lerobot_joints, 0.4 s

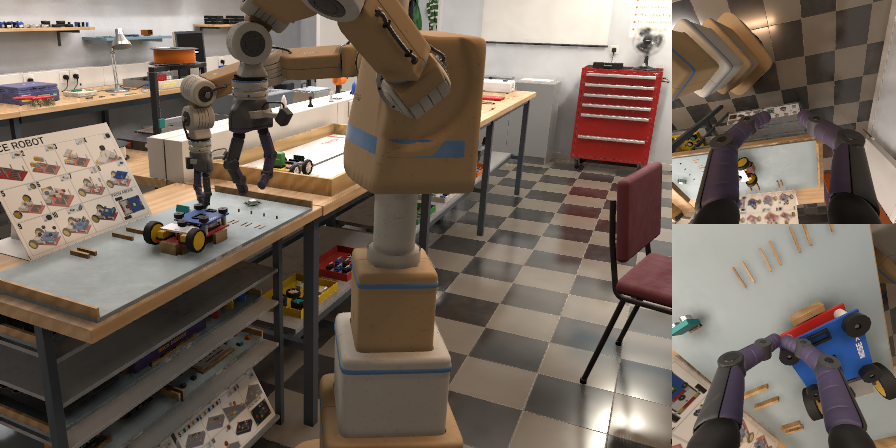R joints 87 23 -108 57 -73 8 8, 479 -297 84, -1 0 -100, -46 89 0, 0, tips 0 -11 146, 0 3 145. L joints 141 46 -123 127 -74 30 37, 307 306 302, 0 0 -100, 63 78 0, 31, tips 0 24 146, 0 -23 147. Torso joints 606. Base. Camera 240 1385 588, -7 -95 -32, -100 7 2
{"right_j1.pos": 87.2, "right_j2.pos": 22.7, "right_j3.pos": -108.0, "right_j4.pos": 56.6, "right_j5.pos": -72.7, "right_j6.pos": 8.2, "right_j7.pos": 8.0, "right_grip.pos": 0, "right_thumb_x.pos": 0.0, "right_thumb_y.pos": -11.0, "right_thumb_z.pos": 146.4, "right_index_x.pos": 0.0, "right_index_y.pos": 2.6, "right_index_z.pos": 145.0, "left_j1.pos": 141.0, "left_j2.pos": 45.6, "left_j3.pos": -123.4, "left_j4.pos": 127.1, "left_j5.pos": -73.8, "left_j6.pos": 30.0, "left_j7.pos": 36.9, "left_grip.pos": 24, "left_thumb_x.pos": 0.0, "left_thumb_y.pos": 23.9, "left_thumb_z.pos": 145.8, "left_index_x.pos": 0.0, "left_index_y.pos": -23.3, "left_index_z.pos": 146.8, "t1.pos": 606.5, "forward.pos": 0.0, "left.pos": 0.0, "turn_left.pos": 0.0}

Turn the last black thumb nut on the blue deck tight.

{"right_j1.pos": 87.1, "right_j2.pos": 22.5, "right_j3.pos": -108.2, "right_j4.pos": 56.0, "right_j5.pos": -72.6, "right_j6.pos": 8.5, "right_j7.pos": 7.7, "right_grip.pos": 0, "right_thumb_x.pos": 0.0, "right_thumb_y.pos": -4.9, "right_thumb_z.pos": 144.2, "right_index_x.pos": 0.0, "right_index_y.pos": -0.6, "right_index_z.pos": 144.5, "left_j1.pos": 141.0, "left_j2.pos": 45.6, "left_j3.pos": -123.4, "left_j4.pos": 127.1, "left_j5.pos": -73.8, "left_j6.pos": 30.0, "left_j7.pos": 36.8, "left_grip.pos": 25, "left_thumb_x.pos": 0.0, "left_thumb_y.pos": 23.9, "left_thumb_z.pos": 145.8, "left_index_x.pos": 0.0, "left_index_y.pos": -23.7, "left_index_z.pos": 147.0, "t1.pos": 606.4, "forward.pos": 0.0, "left.pos": 0.0, "turn_left.pos": 0.0}
